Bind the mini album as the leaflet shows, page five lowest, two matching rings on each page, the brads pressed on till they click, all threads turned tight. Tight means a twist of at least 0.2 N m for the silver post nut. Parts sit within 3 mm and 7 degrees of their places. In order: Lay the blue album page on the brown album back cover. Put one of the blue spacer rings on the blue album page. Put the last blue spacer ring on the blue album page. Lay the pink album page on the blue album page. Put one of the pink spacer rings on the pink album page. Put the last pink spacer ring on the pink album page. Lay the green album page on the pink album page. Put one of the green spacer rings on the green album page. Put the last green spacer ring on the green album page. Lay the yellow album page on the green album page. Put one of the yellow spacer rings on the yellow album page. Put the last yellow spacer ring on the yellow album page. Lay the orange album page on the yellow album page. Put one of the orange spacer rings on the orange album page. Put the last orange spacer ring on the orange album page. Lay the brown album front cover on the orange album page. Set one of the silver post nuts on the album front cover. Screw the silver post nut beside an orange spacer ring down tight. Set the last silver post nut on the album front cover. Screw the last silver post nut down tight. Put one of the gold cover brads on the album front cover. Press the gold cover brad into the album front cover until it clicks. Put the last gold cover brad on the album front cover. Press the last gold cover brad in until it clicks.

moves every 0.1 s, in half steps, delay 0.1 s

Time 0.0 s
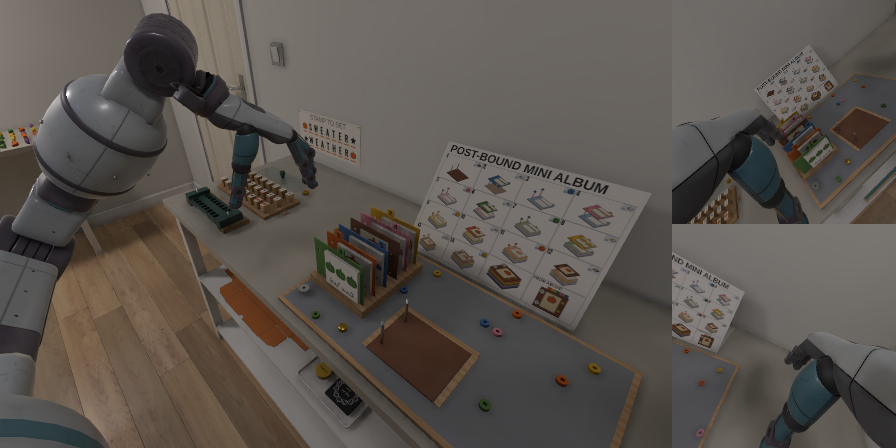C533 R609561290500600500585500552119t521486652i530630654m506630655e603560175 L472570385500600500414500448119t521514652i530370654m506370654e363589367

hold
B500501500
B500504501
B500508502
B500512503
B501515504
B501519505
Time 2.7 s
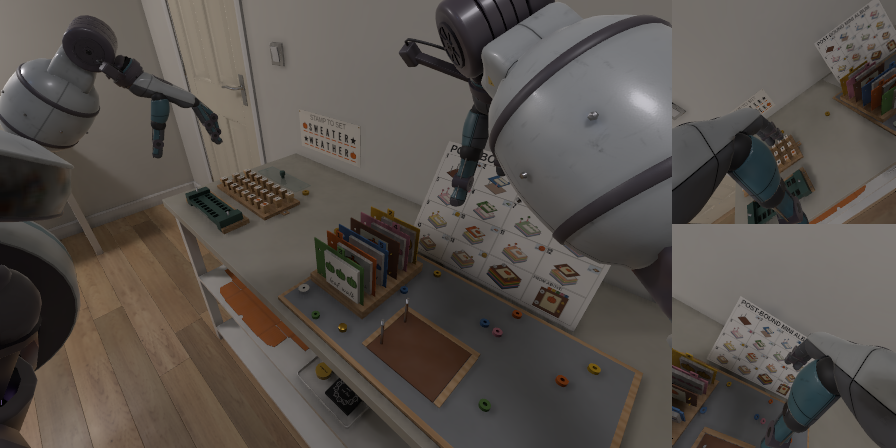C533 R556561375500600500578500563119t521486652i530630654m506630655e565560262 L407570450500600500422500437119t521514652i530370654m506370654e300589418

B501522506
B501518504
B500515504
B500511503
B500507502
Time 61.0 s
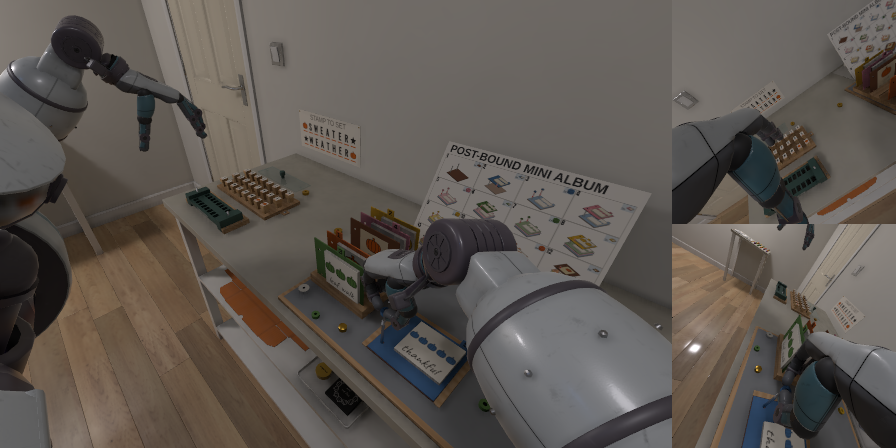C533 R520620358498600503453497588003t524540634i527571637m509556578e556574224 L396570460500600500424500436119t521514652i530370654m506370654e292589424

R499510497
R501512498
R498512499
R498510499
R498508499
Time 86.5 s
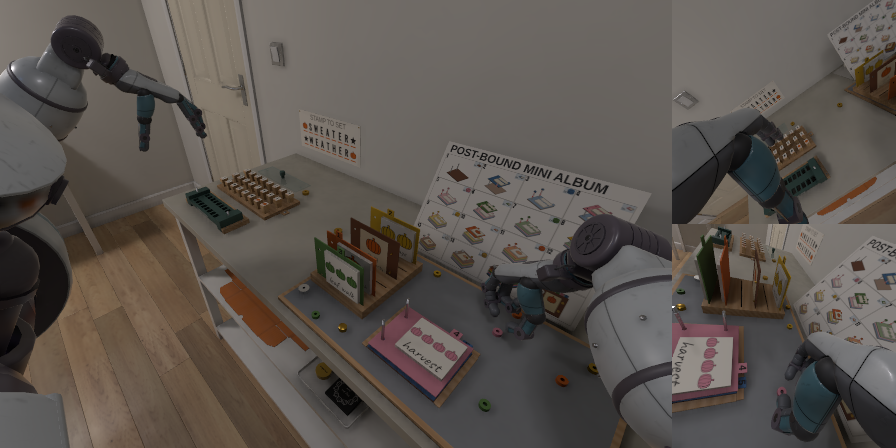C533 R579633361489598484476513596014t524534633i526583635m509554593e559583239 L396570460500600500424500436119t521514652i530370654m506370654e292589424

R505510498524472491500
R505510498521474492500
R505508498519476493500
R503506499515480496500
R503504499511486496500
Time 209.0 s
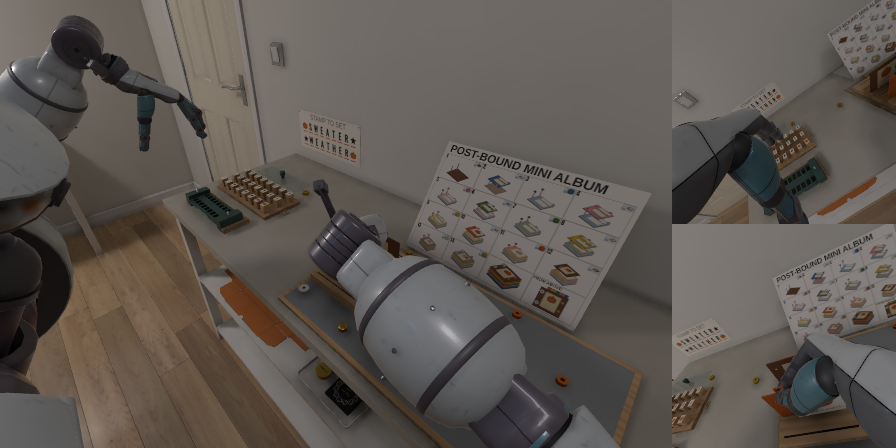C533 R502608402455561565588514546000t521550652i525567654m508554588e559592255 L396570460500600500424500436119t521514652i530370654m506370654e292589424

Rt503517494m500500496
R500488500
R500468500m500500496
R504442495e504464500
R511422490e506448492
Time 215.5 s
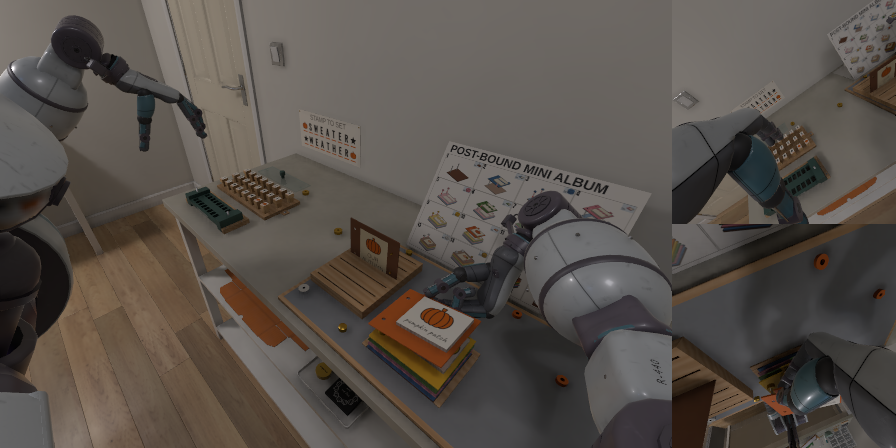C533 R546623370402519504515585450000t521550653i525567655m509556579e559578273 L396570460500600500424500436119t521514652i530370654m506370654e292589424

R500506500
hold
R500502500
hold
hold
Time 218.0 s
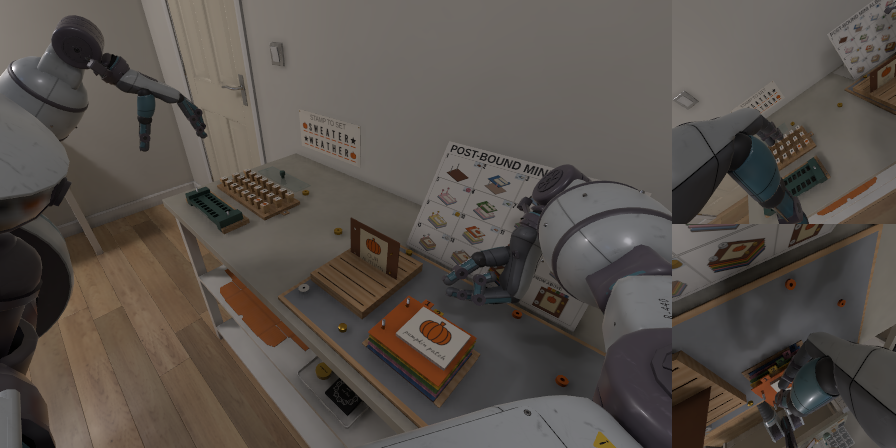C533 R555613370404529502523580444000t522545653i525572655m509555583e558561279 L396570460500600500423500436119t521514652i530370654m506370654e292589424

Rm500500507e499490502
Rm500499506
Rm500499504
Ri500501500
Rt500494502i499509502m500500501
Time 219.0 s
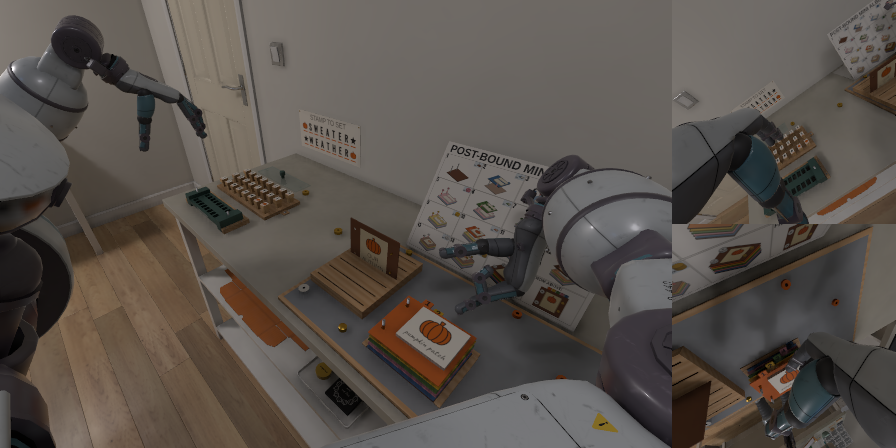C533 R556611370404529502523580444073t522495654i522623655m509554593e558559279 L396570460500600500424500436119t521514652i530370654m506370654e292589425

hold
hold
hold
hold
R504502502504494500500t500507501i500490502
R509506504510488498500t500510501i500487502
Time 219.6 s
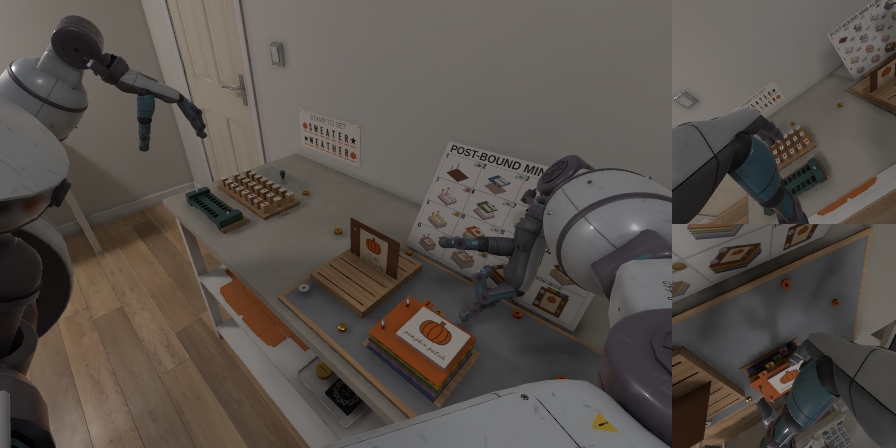C533 R556611370404529501524580445083t522488652i522627653m509554593e558559279 L396570460500600500424500436119t521514652i530370654m506370654e292589425

R514508504515480496500t500512501i500485502
R515510505520474494500t500511500i500488500e496486509
R515510505523470493500t500511500i500489500e494472513
R517508506523470493500t500511500i500489497e495478511
R518510504523470493500t500510499i501490491
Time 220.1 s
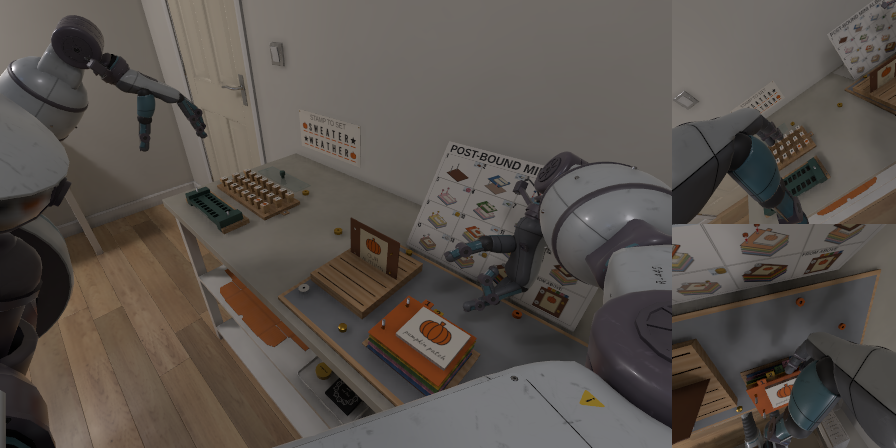C533 R560614370407534484538586467053t522506653i522606654m509554593e557556282 L396569460500600500424500436119t521514652i530370654m506370654e292589424

R518512504523470493500t500510493i501490486
R518510504523470493500t501511485i502491483
R518510504525470494500t502510482i502491489
R518508504525470494500i502491495
R516508503523470493500t501507493i501491499
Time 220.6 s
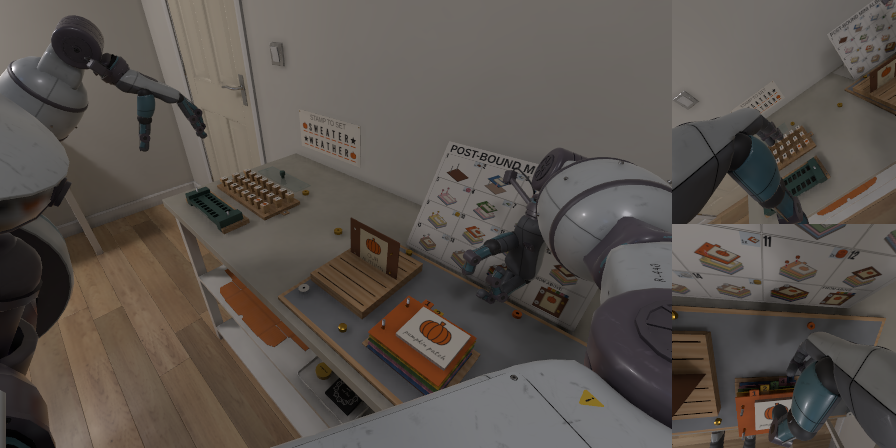C533 R565617371415544470547588495030t524522637i525591635m509554593e557557282 L396570460500600500423500436119t521514652i530370654m506370654e292589424

R515510505523470493500t500508498i500495500e501494492
R516510503523470493500t500510499i500497500
R516508503525470494500t500499500i500498499
R514512502525470494500t500498500i500499500
R516510503523470493500t500501500
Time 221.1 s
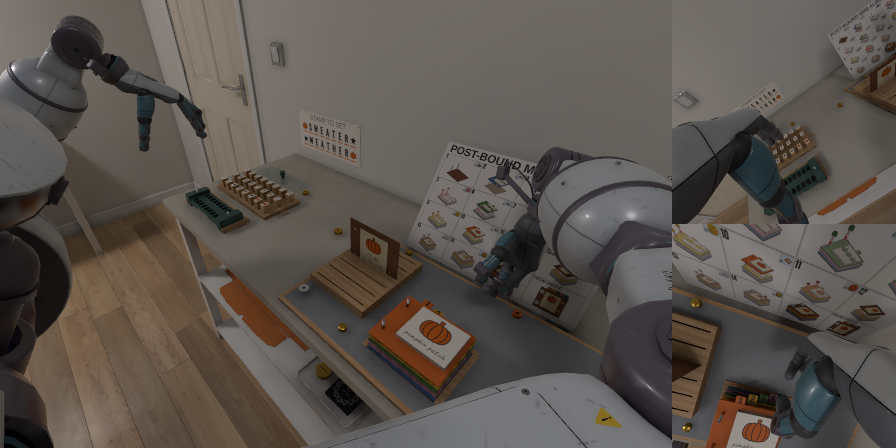C533 R570620371429556458549583527019t524530633i526583635m509554593e557557279 L396570460500600500424500436119t521514652i530370654m506370654e292589424

R517510501523472493500
R517510501525470494500t500505500
R515510500524470495500t501502499i501497499
R515510500522470495500t501505498i501493498m500500496
R515510500523470493500t500499500i500499500m500500501
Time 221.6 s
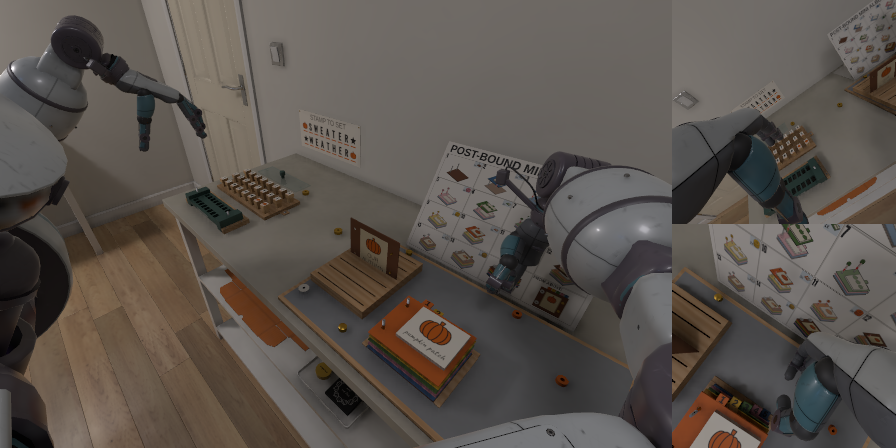C533 R575623371446570454541570559013t524534633i526580634m509554592e559561272 L396570460500600500423500436119t521514652i530370654m506370654e292589424

R517510501523470493500t500500501i500502501m500500501
R516510498525470494500i499504501
R515510500524470495500
R516510498524470495500
R515510500523470493500
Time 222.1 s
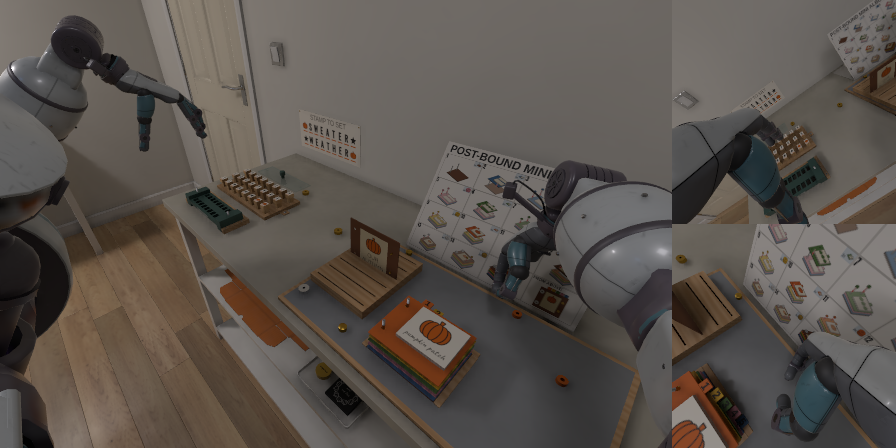C533 R580626371463583457525553581014t524534634i526582635m509554593e560565265 L396570460500600500424500436119t521514652i530370654m506370654e292589424

R516510498523470493500
R517510497525472494500
R517512497524470495500
R517512497522470495500
R518512499522470495500e500518476
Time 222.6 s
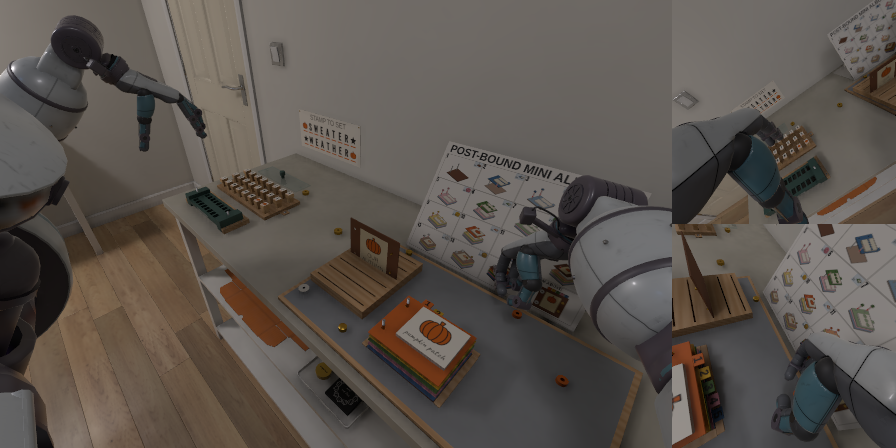C533 R585630371479592468503534594014t524534634i526582635m509554593e560571258 L396570460500600500424500436119t521514652i530370654m506370654e292589424

R516510498525470494500e501518474
R517510497525470494500e500522476
R517512497522470495500e498526479
R519512497522470495500e498526484
R519514497522470495500e498526484
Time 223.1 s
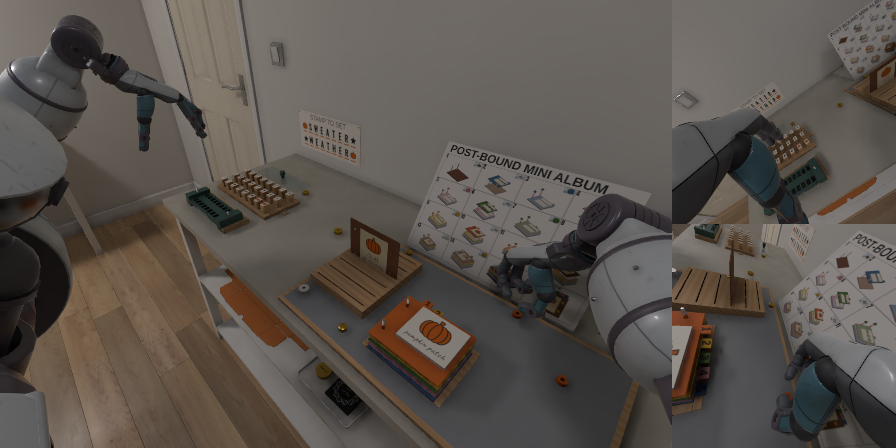C533 R590633372491598484477514596014t524534634i526582635m509554593e560577253 L396570460500600500424500436119t521514652i530370654m506370654e292589424

R519510497525470494500
R515514496522472495500
R515510496520476496500
R512508499515480496500
R509506500510486498500
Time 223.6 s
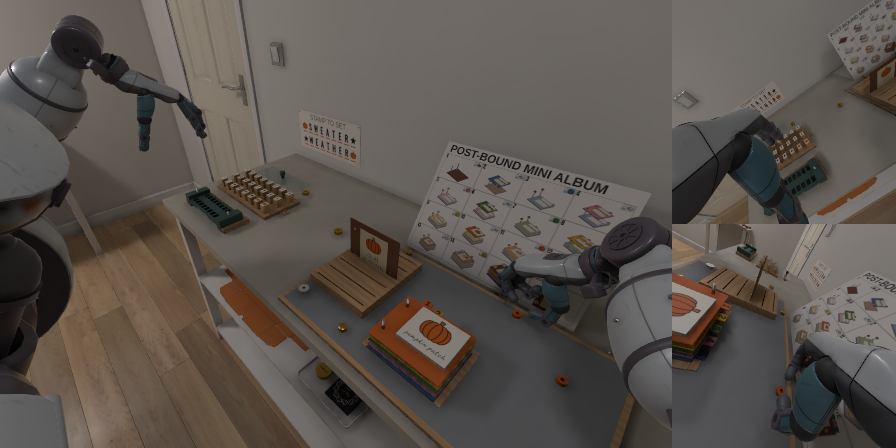C533 R594635371497600500457499590014t524534634i526582635m509554593e560583250 L396570460500600500424500436119t521514652i530370654m506370654e292589425

hold
hold
R498500499500500500500
hold
R499502502
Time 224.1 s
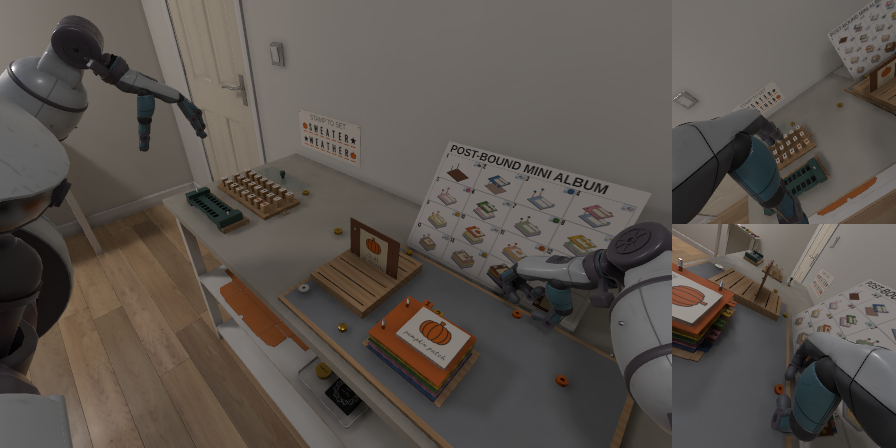C533 R595636372498600503453496588014t524534634i526582635m509554593e560585250 L396570460500600500424500436119t521514652i530370654m506370654e292589425

R494512508
R487524514
R488530512
R495528506
R500518500
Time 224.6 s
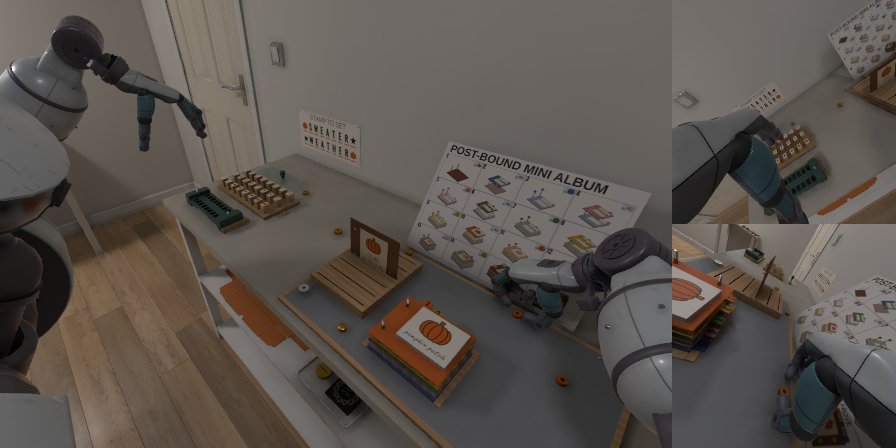C533 R593641374498600503453496588014t524534634i526582635m509554593e560587251 L396570460500600500424500436119t521514652i530370654m506370654e292589425

hold
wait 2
Rt500502499i500499500
Rt500505499i501495500
R499500502t500505500
Ri501495500
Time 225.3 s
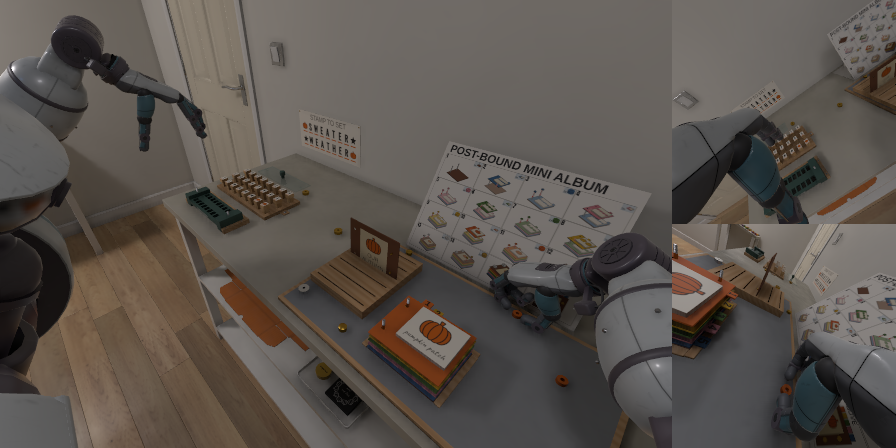C533 R593642374498600503453496588010t525537633i526580635m509554593e559588251 L396570460500600500424500436119t521514652i530370654m506370654e292589425

Ri500495500
Ri500495500
Rt499501500i500495501
Rt500503499i501495500
Rt500504500i501495500
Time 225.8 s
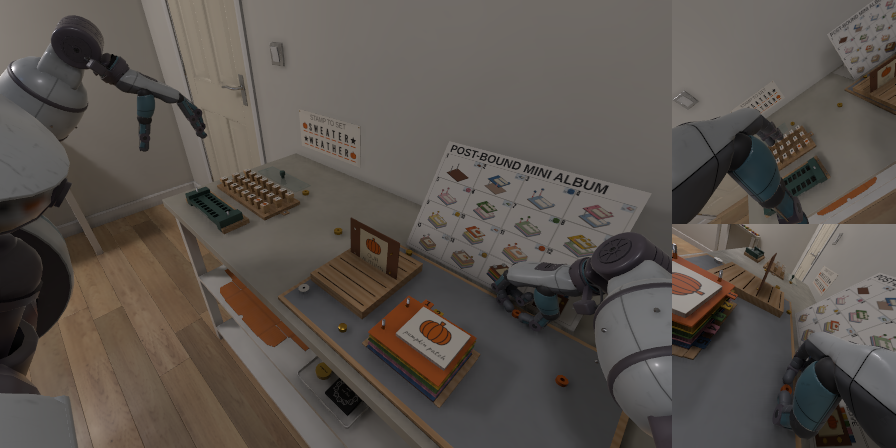C533 R593642374498600503453496588004t524539634i527572636m509554593e559588252 L396570460500600500424500436119t521514652i530370654m506370654e292589425

Rt500500499i500499499
Rt501504498i501495497m500500498
Rt501508496i501492495m500499496
Rt501511495i502490494
Rm500500496
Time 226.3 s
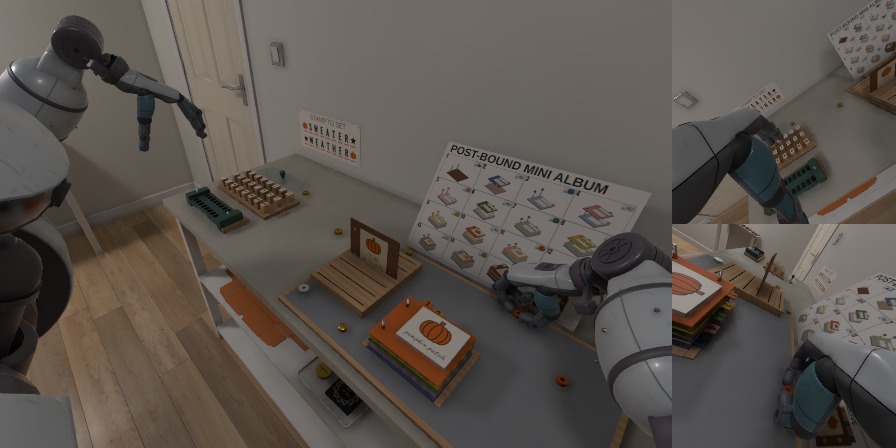C533 R593642374498600503453496588003t524539633i527571636m509554590e559588252 L396570460500600500424500436119t521514652i530370654m506370654e292589425

Rt501512495i502489495m500500496
Rt502512495m500500496
Rm500500496
R500498500
R500496500i502489494m500500496
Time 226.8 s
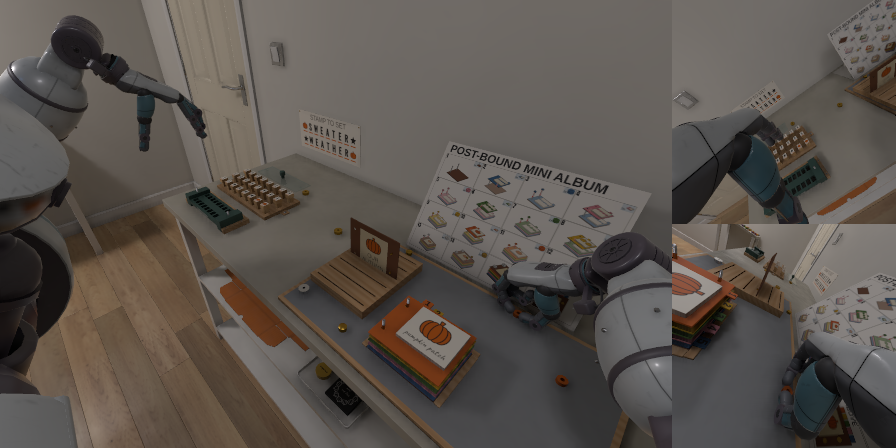C533 R593642374498600503453496588003t523540634i527571636m509554584e559588252 L396570460500600500424500436119t521514652i530370654m506370654e292589425

R500494500e501488498
R500492500m500500497e501488498
Rm500501498
hold
R500500500
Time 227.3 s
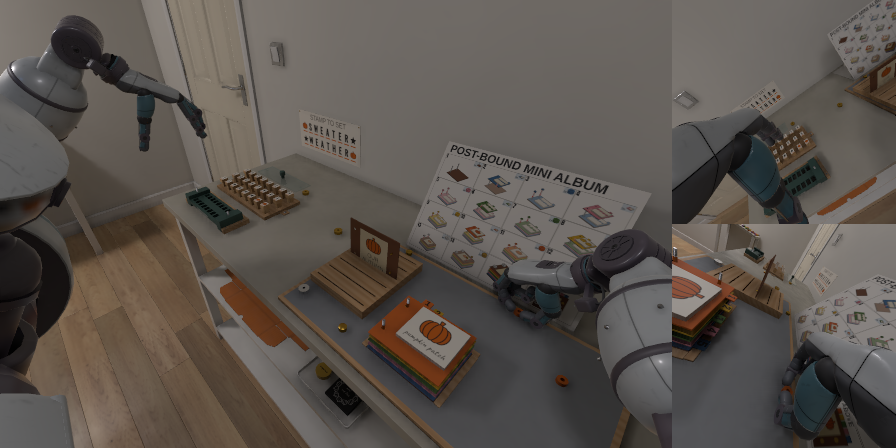C533 R593641374498600503453496588003t523540634i527571636m509555580e560586251 L396570460500600500424500436119t521514652i530370654m506370654e292589425

Rm500501499
R498496499
R494482499
R485464500
R466448498
R444440497
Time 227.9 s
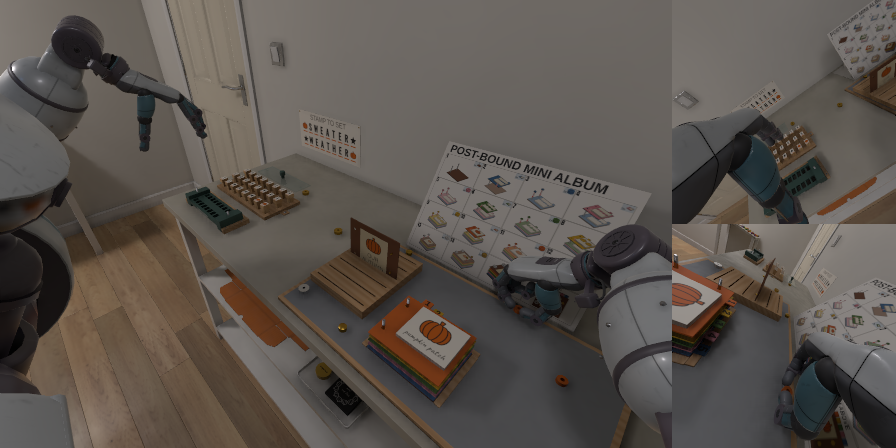C533 R591636374498600503453496588003t523540634i527571636m509556579e560584249 L396570460500600500424500436119t521514652i530370654m506370654e292589425

R430438495e500470467
R421440495e499472469
R413452494e498476466
R406466495e498482471
R400484492e497490472
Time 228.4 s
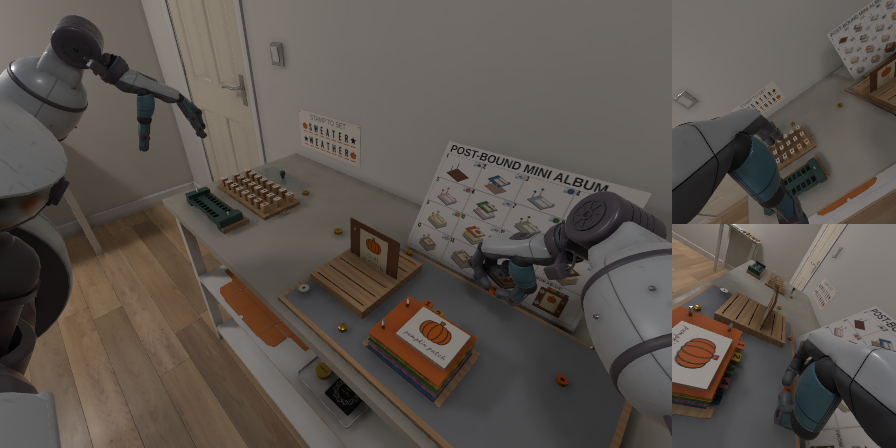C533 R571621373499600503453497588003t523540634i527571636m509556579e559577241 L396570460500600500424500436119t521514652i530370654m506370654e292589424

R400492494e496496474
R398500493e496498479
R400500494e497496481
R407500493e499496488
R419502494e499498493
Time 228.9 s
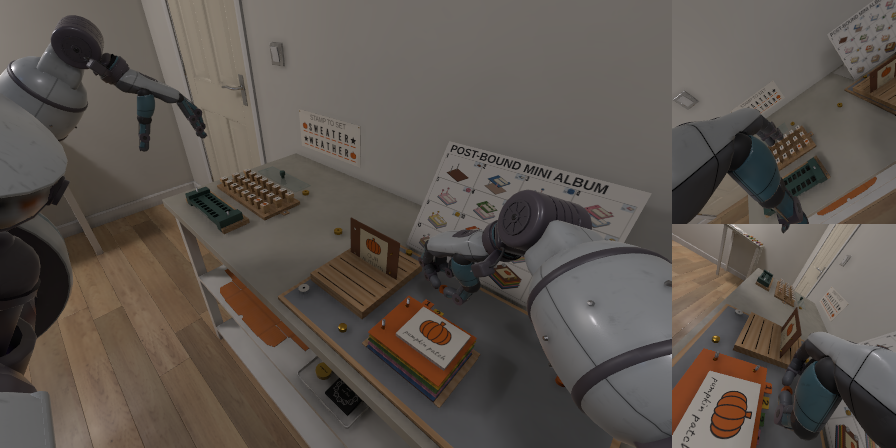C533 R545620371499600503453497588003t523540634i527571636m509556579e559576235 L396570460500600500423500436119t521514652i530370654m506370654e292589424

R440500497
R460500497
R479500497
hold
hold
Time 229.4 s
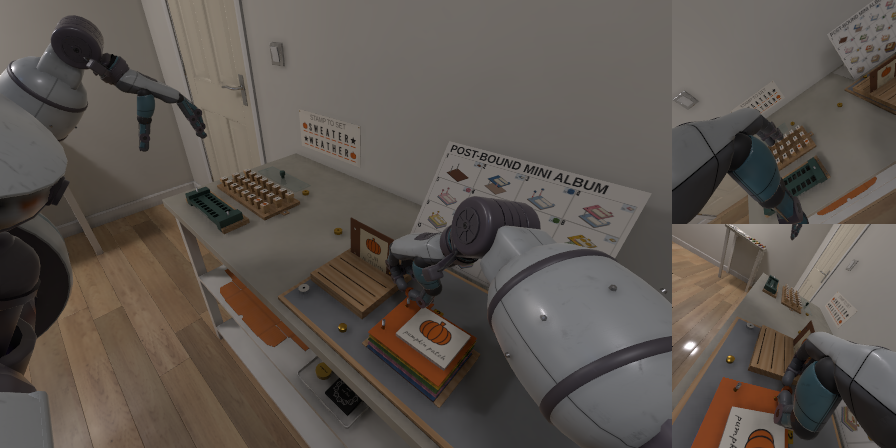C533 R533620370499600503453497588003t524540634i527571636m509556579e559575235 L396570460500600500424500436119t521514652i530370654m506370654e292589424

hold
R500504500
R499508502
R501510503
R501512503t503513495i502489494
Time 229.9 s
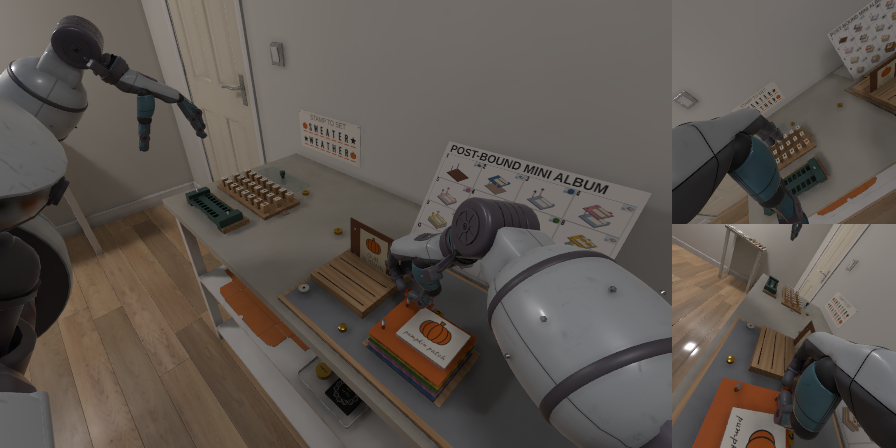C533 R533621370498600503453496588003t524540634i527571636m509556579e559576235 L396570460500600500424500436119t521514652i530370654m506370654e292589424

R500512500
R500510500
R500508500
R500508500
R500508500
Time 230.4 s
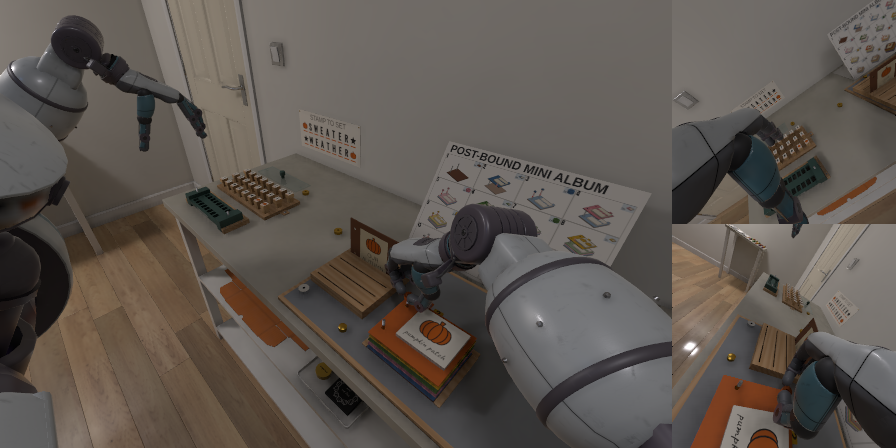C533 R533624370498600503453496588003t525540634i527571636m509556579e558577235 L396570460500600500424500436119t521514652i530370654m506370654e292589424

R500508500
R500508500
R500510500
R500512500
R500512500
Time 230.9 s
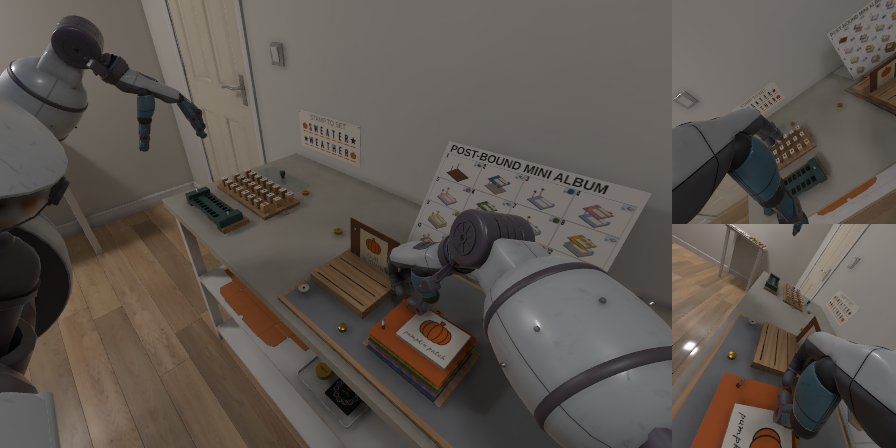C533 R533626371498600503453496588003t525540634i527571636m509556579e558579235 L396570460500600500424500436119t521514652i530370654m506370654e292589424

R500512500
R500512500
R500510500
hold
hold
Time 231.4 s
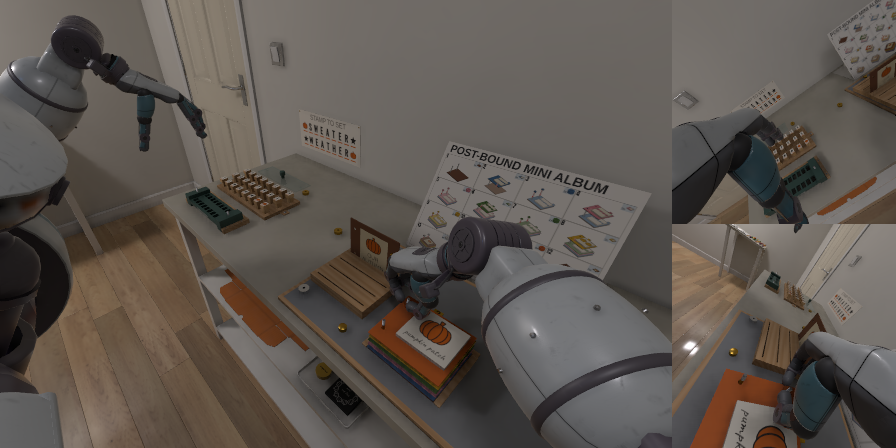C533 R533629371498600503453496588003t525540634i527571636m509556579e558580235 L396570460500600500424500436119t521514652i530370654m506370654e292589424

hold
Rt501506497i501494497
Rt500500499i500499500
Rt500499500i500501500
hold
Rt500498500i500502500
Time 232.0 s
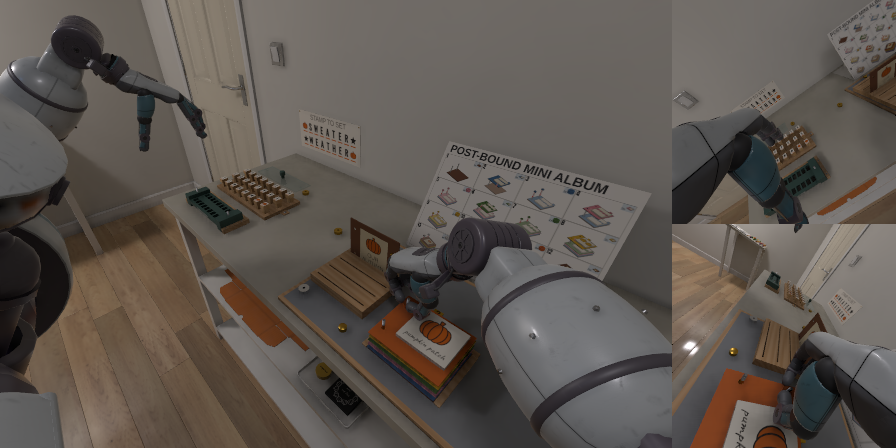C533 R533629371498600503453496588004t525540634i527571636m509556579e558580235 L396570460500600500424500436119t521514652i530370654m506370654e292589424

Rt500497500i499506500m500499505
Rt500496499i499507499m500500507
Rt499498499m500500507
Rm500500508
Rm500500506
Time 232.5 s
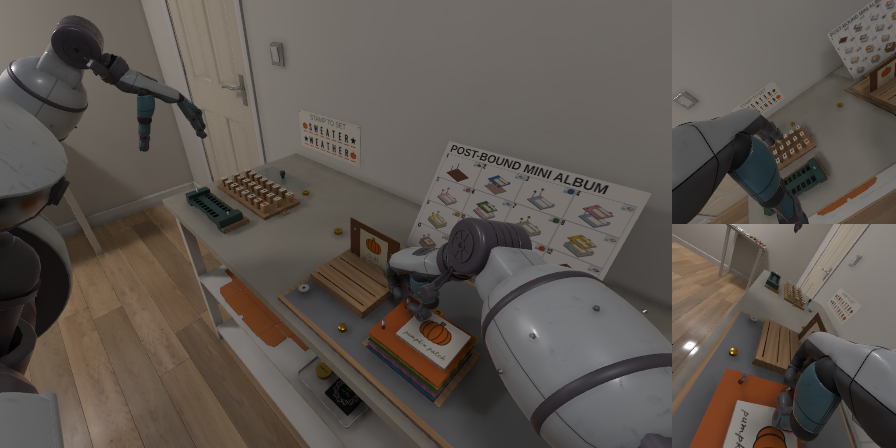C533 R533629371498600503453496588010t524536633i526579635m509555587e558580235 L396570460500600500424500436119t521514652i530370654m506370654e292589424

Rt500501500m500499505
Rt500502500m500500503
hold
hold
R501480498t500496500i499504500e501484498
R507460494
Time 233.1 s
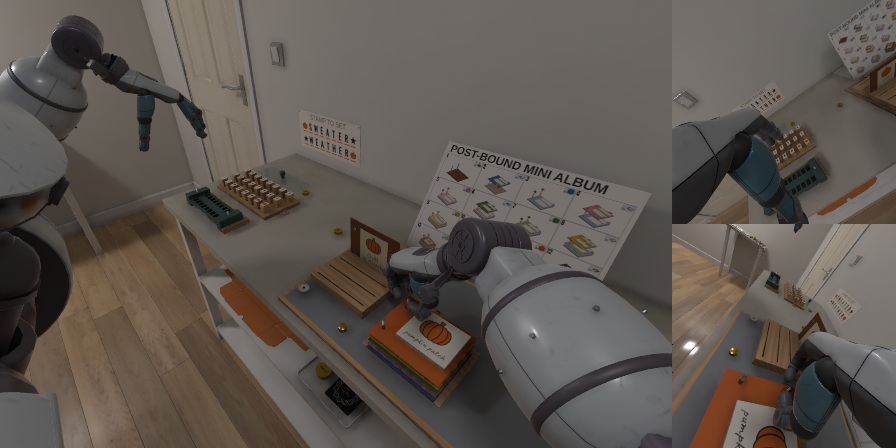C533 R533629370498600503453496588009t524538633i526579635m509555593e558580235 L396570460500600500424500436119t521514652i530370654m506370654e292589424

R532454482i500503500
R560466465
R582480456e492494459
R591492449e490496458
R594500448e491500463
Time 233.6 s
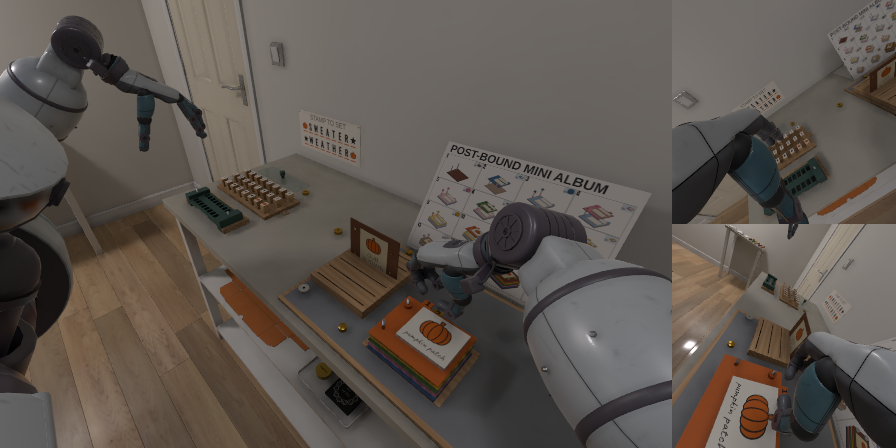C533 R549620362498600504453496588014t524534633i526583635m509555593e557576227 L396570460500600500423500436119t521514652i530370654m506370654e292589424

R592502447e491502467
R591502449e492502470
R592502447e493502477
R591512449e494504480
R590524451e494508484
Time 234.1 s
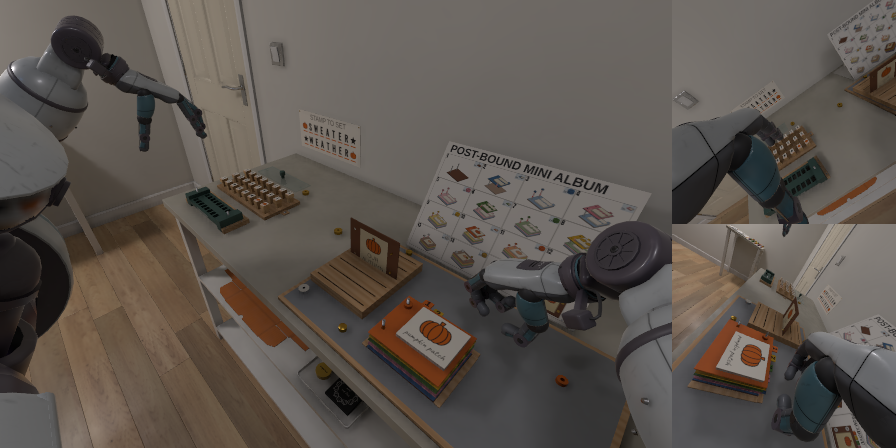C533 R570620349498600504453496588014t524534633i526583635m509555593e555577220 L396570460500600500424500436119t521514652i530370654m506370654e292589424

R586540451e496512489
R580548455e498512495
R571552460
R561548466
R545538474
